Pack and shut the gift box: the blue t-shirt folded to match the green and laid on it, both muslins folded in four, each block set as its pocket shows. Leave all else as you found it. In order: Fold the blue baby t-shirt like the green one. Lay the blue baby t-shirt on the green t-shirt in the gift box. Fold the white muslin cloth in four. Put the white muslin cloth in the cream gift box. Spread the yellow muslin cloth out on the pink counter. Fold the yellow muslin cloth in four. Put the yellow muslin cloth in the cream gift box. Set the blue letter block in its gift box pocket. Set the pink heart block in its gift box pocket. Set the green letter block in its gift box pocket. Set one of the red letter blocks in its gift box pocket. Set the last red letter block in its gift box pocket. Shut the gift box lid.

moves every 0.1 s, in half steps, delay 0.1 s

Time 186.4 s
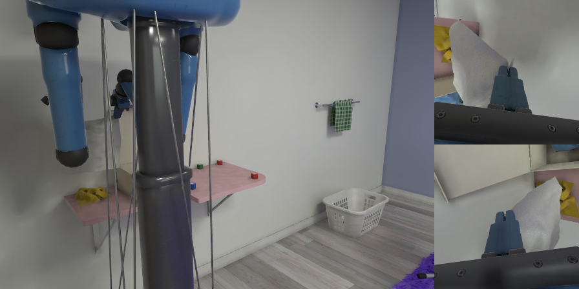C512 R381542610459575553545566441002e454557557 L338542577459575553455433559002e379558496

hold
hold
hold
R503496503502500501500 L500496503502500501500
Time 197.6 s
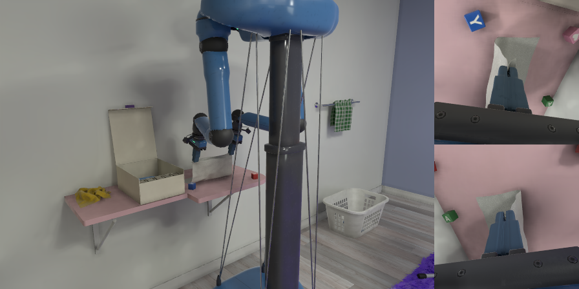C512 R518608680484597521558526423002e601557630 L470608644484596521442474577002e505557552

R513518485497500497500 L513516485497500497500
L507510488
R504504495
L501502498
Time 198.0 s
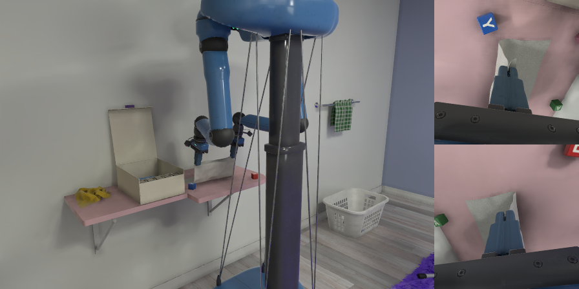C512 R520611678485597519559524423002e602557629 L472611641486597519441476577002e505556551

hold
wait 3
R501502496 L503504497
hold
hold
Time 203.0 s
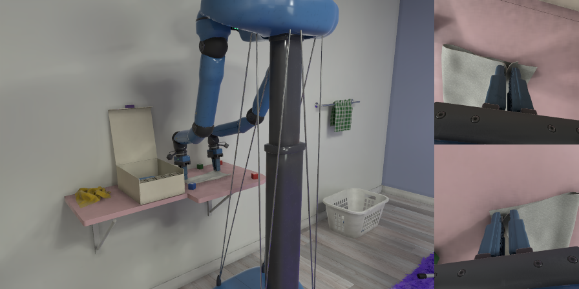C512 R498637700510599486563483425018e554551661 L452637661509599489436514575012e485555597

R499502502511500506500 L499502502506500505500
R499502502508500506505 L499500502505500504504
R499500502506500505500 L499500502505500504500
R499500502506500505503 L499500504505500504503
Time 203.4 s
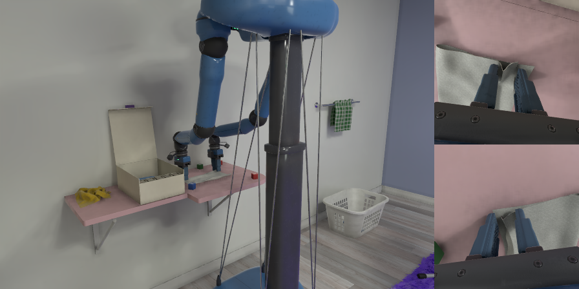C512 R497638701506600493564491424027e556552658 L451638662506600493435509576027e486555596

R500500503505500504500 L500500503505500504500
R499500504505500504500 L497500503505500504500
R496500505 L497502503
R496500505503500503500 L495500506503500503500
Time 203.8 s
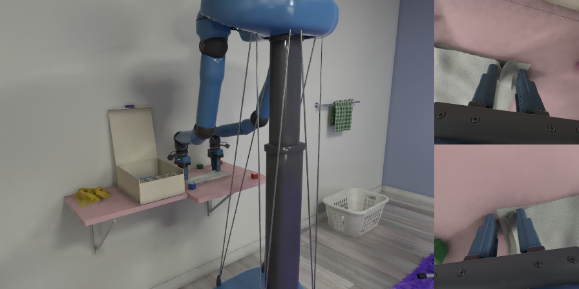C512 R496638702503600496564495424030e557553658 L450638663503600496435505576030e486555595

R495500506503500503500 L494500508503500503500
R496500507503500503500 L494500508503500503500
R495500509 L494500508
R494500508502500501500 L495498509503500503500
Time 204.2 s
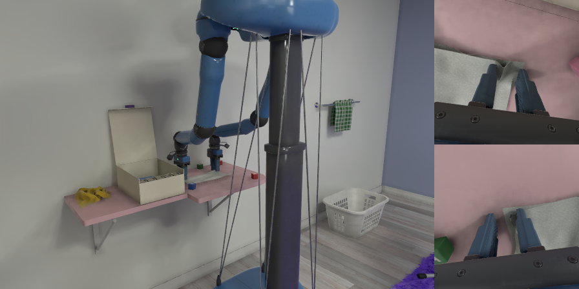C512 R495638704501600498564498423030e556552659 L449638665501600498435502576030e486555596

R494498508503500503500 L495498509
R495498506 L495500506
R497500503 L495500506502500501500
R499498502 L496498505
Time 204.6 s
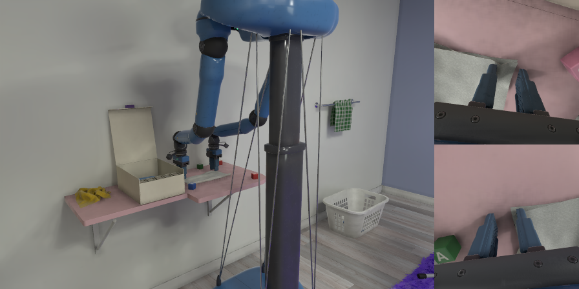C512 R493638706500600499564499423030e555552660 L447638667501600499435501576030e485554598

R500494500 L500494503
R501488498502502501500 L502490501
R503478497502504501500 L502482501
R503472497500504500500 L502474501500498500500
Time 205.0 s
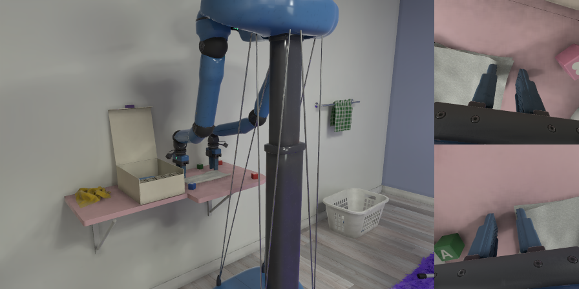C512 R493636707500600500564500423030e556552659 L447636668500600500435500576030e485554598

R501470498500506500500 L503468503
R503470500500506500500 L503466503500498500500
R503476500500508500500 L503466500500496500500
R504484498500508500500 L501468498500496500500
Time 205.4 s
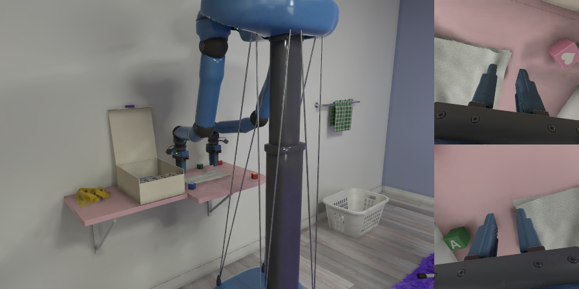C512 R493629707500600500560500420030e557553658 L447629669500600500434500575030e486555597

R503492497500508500500 L501468498500496500500
R503498497500510500500 L504468495500494500500
R504500495500514500500 L505468491502494501500
R505500494500516500500 L506468489502494501500
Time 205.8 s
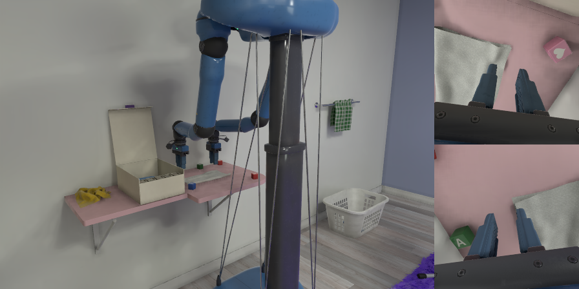C512 R493628707500600500554500416030e558553658 L447622669500600500431500572030e487555595

R506498492500518500500 L507466488502492501500
R509500492500520500500 L507466485502490501500
R510500490500522500500 L508466481502488501500
R509500489500526500500 L509468479502488501500
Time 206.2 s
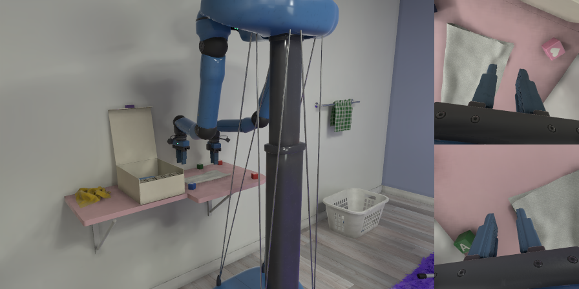C512 R494628706500600500541500409030e559554656 L448614666499600502426498568030e489557592

R510500488500528500500 L511468480502488501500
R510502488500528500500 L509470479503488500500
R510500488500530500500 L509472479503488500500
R513500487500532500500 L508476478502488501500
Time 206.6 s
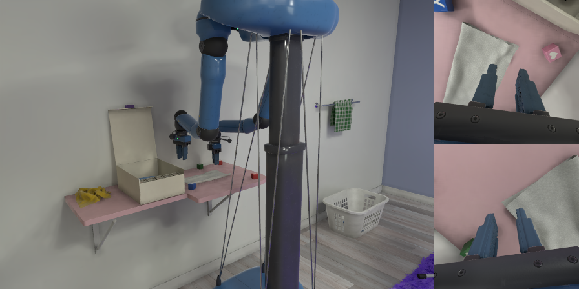C512 R496628704500600500521500402030e562555655 L450607662498600504420496560030e491558587

R514502486500534500500 L508480478502488501500
R511500486500534500500 L508484478502488501500
R511500486500534500500 L505486475502488501500
R513500485500534500500 L498486470500486500500
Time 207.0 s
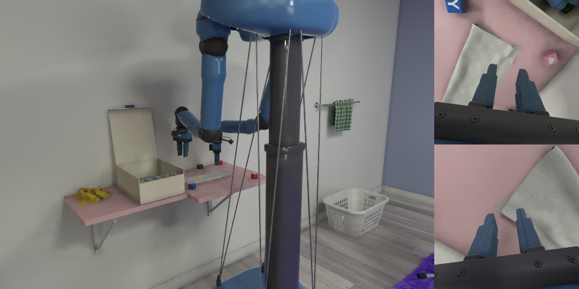C512 R498628701500600500495500400030e564556652 L451602658497600505415495553030e493558583

R513500485500534500500 L494488464501486498500
R513502485500536500500 L492488460503486500500
R513502485500534500500 L488490454502484501500
R511500486500532500500 L485490452500484500500
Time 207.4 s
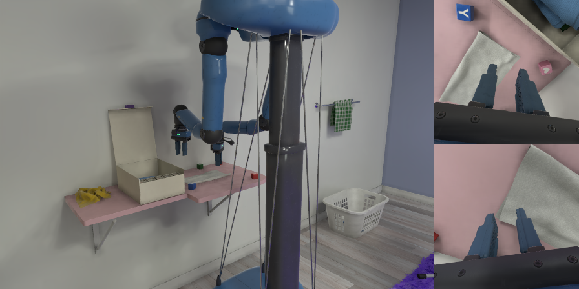C512 R501628698500600500468500405030e567557650 L450599650496600506410494543030e495559578

R513500487500532500500 L484492450500484500500
R513500487500532500500 L481492451503484500500
R511500486500530500500 L479492449503484500500
R510500488500528500500 L478492448500484500500
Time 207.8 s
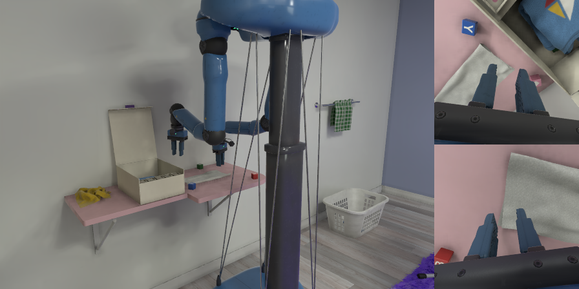C512 R503628696500600500446500416030e570557648 L445597639496600507405494531030e498559573

R510502488500526500500 L479494449500484500500
R509502489500522500500 L480494455502486501500
R509500489500520500500 L483494458502488501500
R508500491500518500500 L485496465500488500500
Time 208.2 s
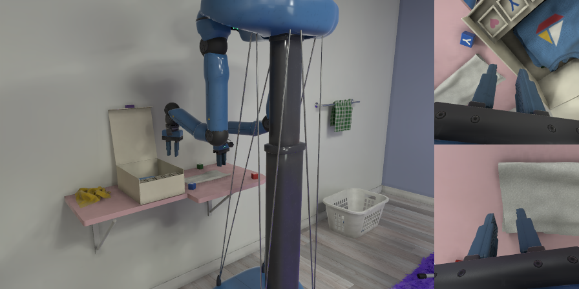C512 R505628694500600500431500427030e572558646 L440595629495600507402494520030e501559570

R505502494500510500500 L492498478
L498500490
hold
hold
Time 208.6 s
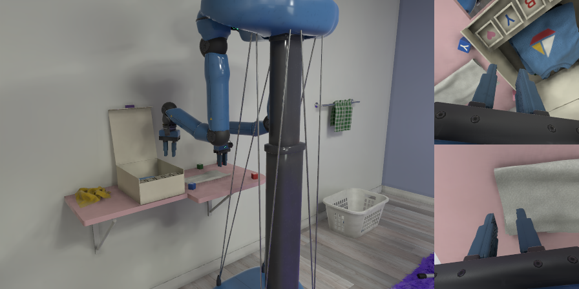C512 R505628693500600500427500432030e573558646 L439594625495600507402494516030e502559570

R504500495500506500503 L499500489500496500500
R505500494500510500500 L495498481500494500500
R505500494 L495498483
R503500497500502500500
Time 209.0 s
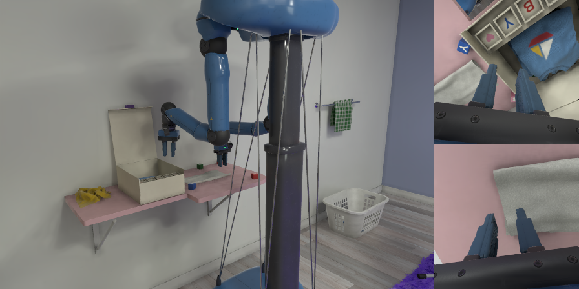C512 R506628692500600500424500435030e573558646 L438594623495600507401494514030e502559570

R501500498500502500503
hold
hold
hold
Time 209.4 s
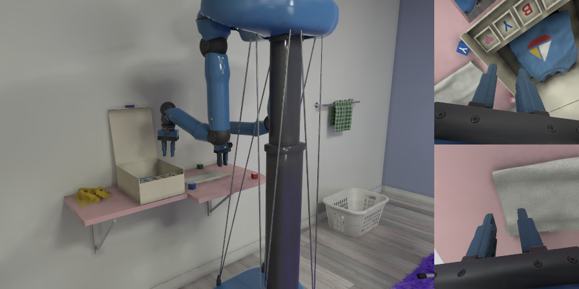C512 R506628692500600500423500436033e573558646 L437594623495600507401494514030e502559570

hold
R503508497
R503516497502498501500
R503522497
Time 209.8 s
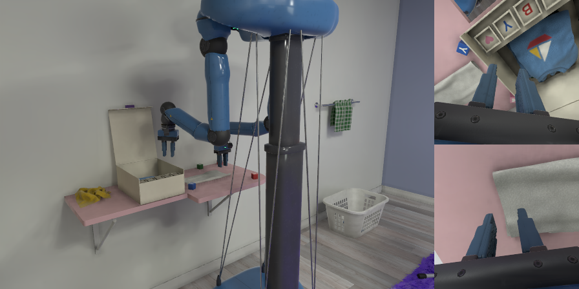C512 R506629692500600500424500435033e573558645 L437594623495600507401494514030e502559570

R504524498
R503524500
R504522498
R503520497500498500500
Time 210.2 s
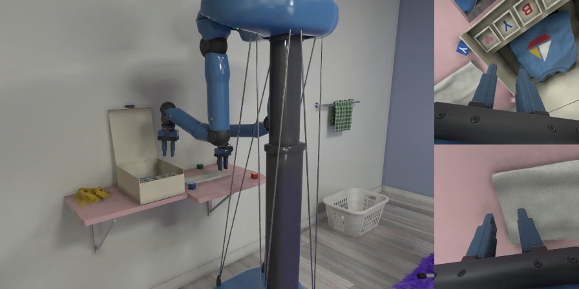C512 R506634692500600500424500435033e573558646 L437594623495600507401494514030e502559570

R503518497
R501516498
R501516498
R501514498
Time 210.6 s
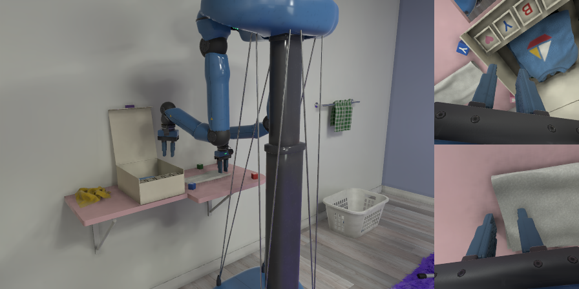C512 R506638692500600500424500434033e572558646 L437594623495600507401494514030e502559570

R501512498
R501508498
hold
hold
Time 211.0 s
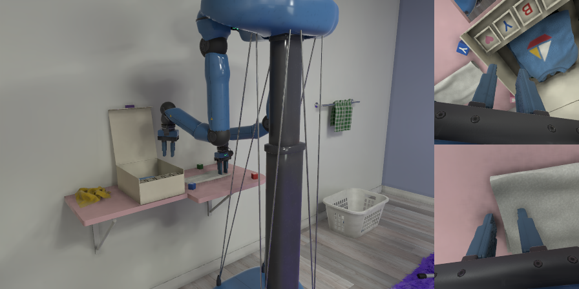C512 R506639692500600500424500434033e571558647 L438594623495600507401494514030e502559570

R503504497500500500495
hold
hold
hold
R503504497501500498496
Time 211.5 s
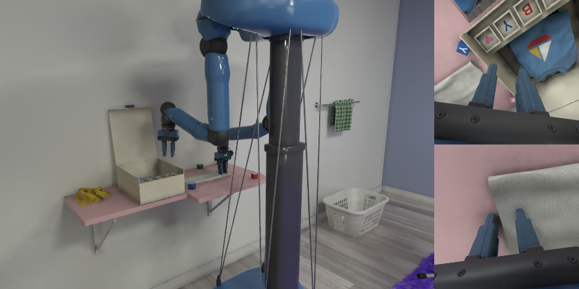C512 R506639692499600500424499434028e572558647 L437594623495600507401494514030e502559570

R501504496
R501504496500500500495
R499504494
R499504494500500500496
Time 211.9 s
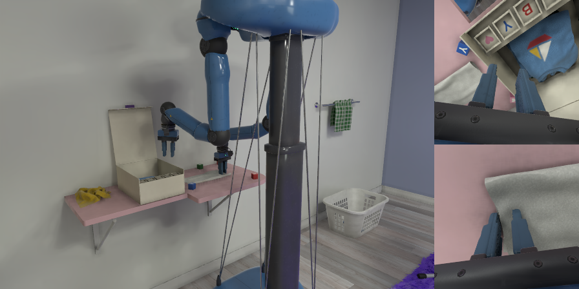C512 R506639692500600500424500434019e571558647 L438594623495600507401494514030e502559570

R498504493
R498504493501500498496
R498504493
R498504493500500500496
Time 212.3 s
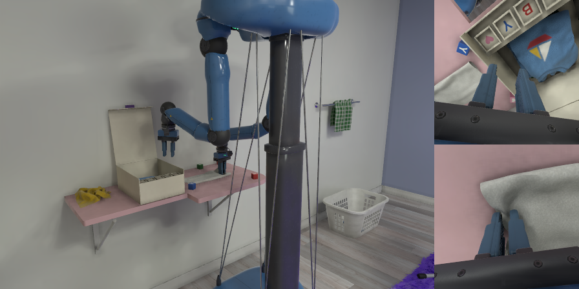C512 R505639691500600501424501434012e571558647 L438594623495600507401494514030e502559570

R498504493
R498504493500500500497
R498504493
R498504496500500500505
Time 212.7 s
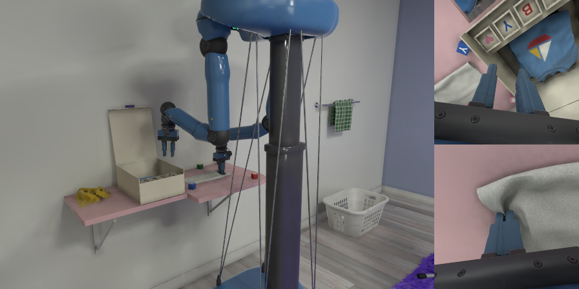C512 R504639690500600501424500435002e571558646 L438594623495600507401494514030e502559570

hold
hold
R503504497500500500497
R501504496500500500497
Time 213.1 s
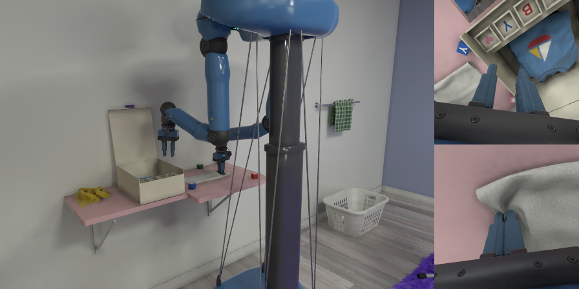C512 R504639690500600501424500435004e571558646 L438594623495600507401494514030e502559570

hold
hold
hold
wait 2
R501504498498500499504
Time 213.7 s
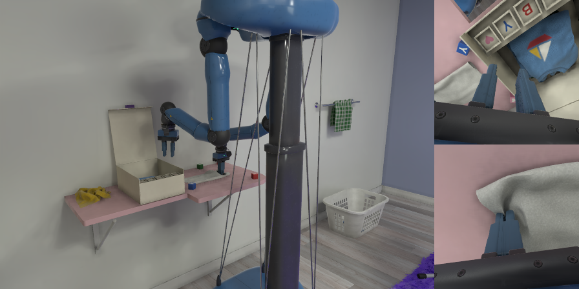C512 R504639690500600501424500435002e571558646 L438594623495600507401494514030e502559570

hold
hold
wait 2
R501498498
R500490497501500498500
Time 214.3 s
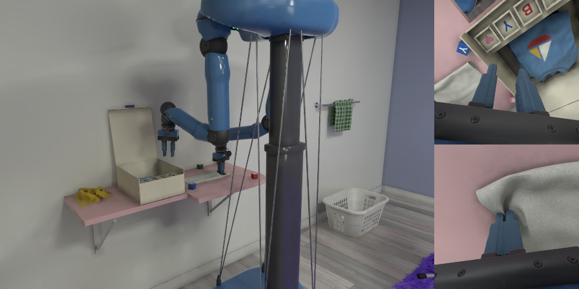C512 R504639690500600500424500434002e570558647 L438594623495600507401494514030e502559570

R498482496
R498478493501500498500
R496478492503500497500
R495478493503500497500
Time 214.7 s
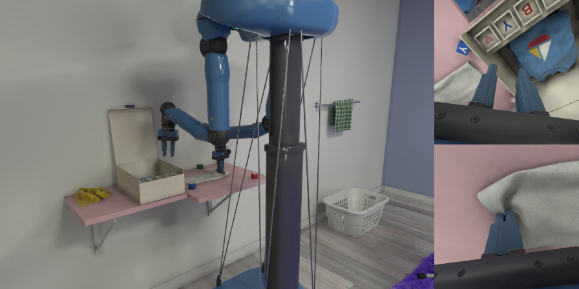C512 R503635689502600501424502435002e571558646 L437594623495600507401494514030e502559570

R492476494503500497500
R492474491504500495500
R489472488504500495500
R486472486504502495500
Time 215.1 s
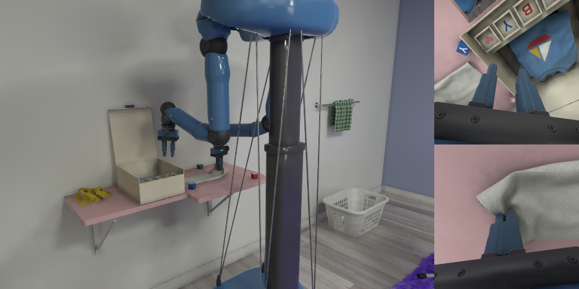C512 R501630688505600504425506435002e570558646 L437594623495600507401494514030e502559570

R483472483505502494500
R483474483505500494500
R481476482505500494500
R478478482505500494500
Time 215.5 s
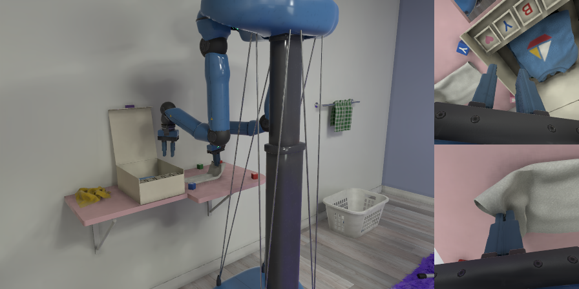C512 R497624685509599507424511436002e566557646 L437594623495600507401494514030e502559570

R478480482505500494500
R478482479507500495500
R475484477509502495500
R472486474509500495500
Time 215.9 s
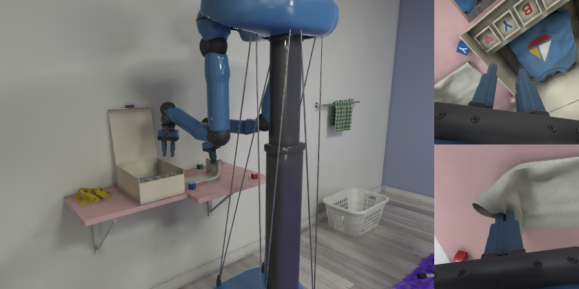C512 R492619681513598512425518436002e561556646 L437594623495600507401494514030e502559570

R470486473509500495500
R470488473509500495500
R471492476508500496500
R472496474505500497500
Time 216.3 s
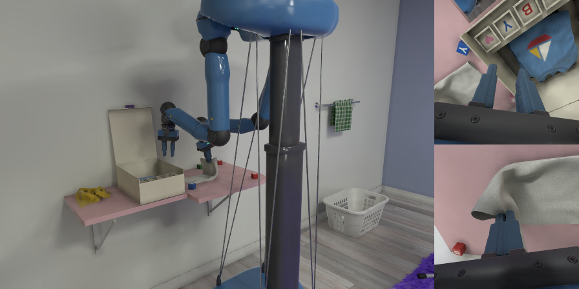C512 R485616675517597519426526438002e554554644 L437594623495600507401494514030e502559570

R473500476502500494500
R473506476
R473510476501500496500
R473514476499500494500
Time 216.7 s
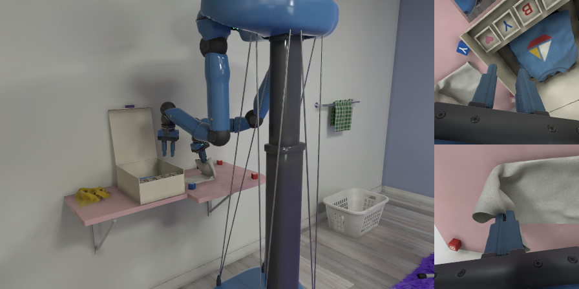C512 R478617671521596521427529439002e545550644 L437594623495600507401494514030e502559570

R471516476499500494500
R473516476501500496500
R477516478500500497500
R480516481500500497500
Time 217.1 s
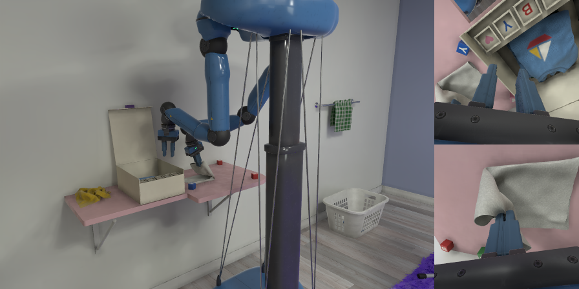C512 R472620666525594521428533439002e535545643 L437594623495600507401494514030e502559570

R484512482500500497500
R489508486500500497500
hold
R501500496
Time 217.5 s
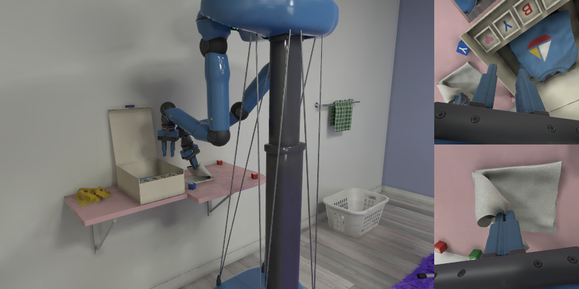C512 R468623663528594521429535439002e529540642 L437594623495600507401494514030e502559570

hold
hold
hold
hold
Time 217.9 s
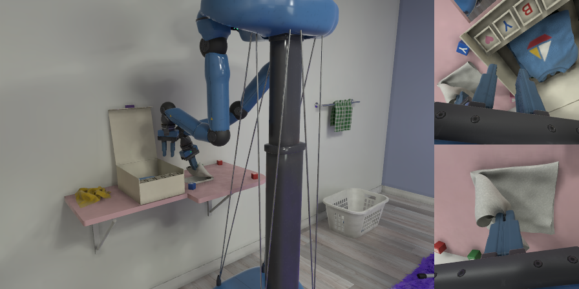C512 R468623663527594521429534439002e529540642 L438594623495600507401494514030e502559570

hold
hold
hold
hold
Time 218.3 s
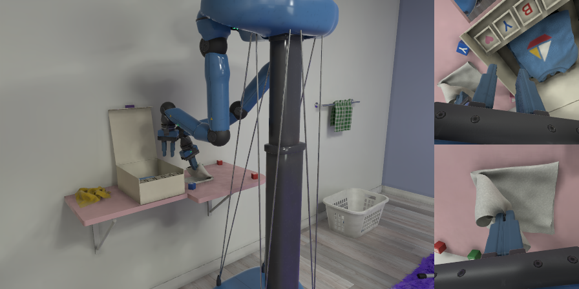C512 R468623663527594521429534439002e529540642 L437594623495600507401494514030e502559570

hold
hold
hold
hold
R506498499
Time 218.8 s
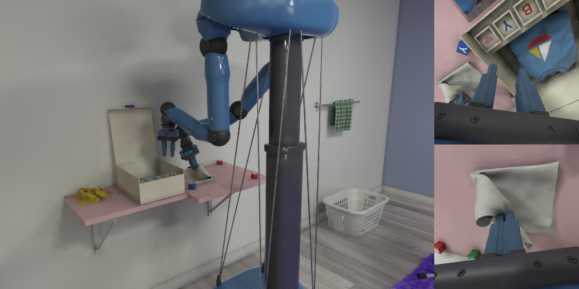C512 R468623663527594521429534439002e529540642 L437594623495600507401494514030e502559570

R507498501 B500501500
R509500502 B500503500
R510500503 B500505500
R513498506 B500506500
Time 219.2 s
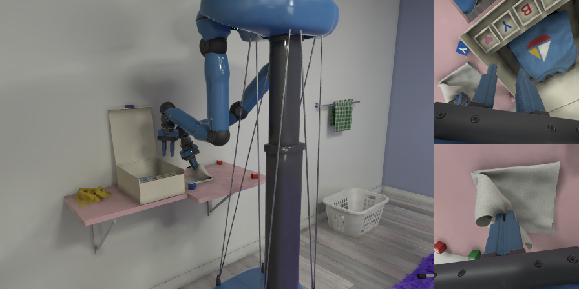C512 R468623663527594521429534439002e529541642 L437594622495600506401494514030e501559569

R515498507 B500508500
R518500510 B500510499
R520500511 B500511499
R523500513 B500512500
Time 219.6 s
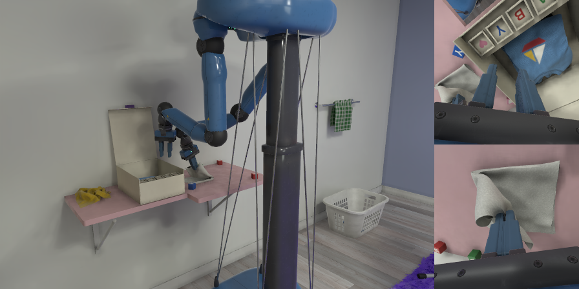C512 R468623663527594521428534439002e530544640 L433594620495600507401494514030e498559567

R524500515 B500513500
R525500513 B500514500
R526500516 B500515500
R526500516 B500516499
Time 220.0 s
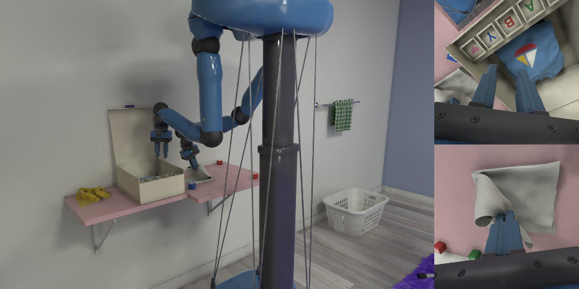C512 R468623663527594521428534439002e530547638 L428594616495600507401494514030e493559563

R527500517 B500516499
R529502518 B500516500
R527500517 B500516500
R529500516 B499516499
